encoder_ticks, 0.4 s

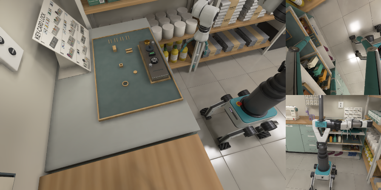R joints 120 85 -114 122 -95 80 91, 437 -351 744, 8 0 -100, -58 81 -4, 175, tips 0 -97 200, 83 48 199, -84 49 199. Torso joints 190. Base. Camera 915 314 1466, -7 -53 -84, -97 24 -7
3410,3016,754,3431,966,2959,3085,175,0,-97,200,83,48,199,-84,49,199,190,0,0,2048

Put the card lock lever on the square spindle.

3335,2977,622,3390,842,2752,3294,175,0,-97,200,84,49,199,-84,49,199,189,0,0,2048
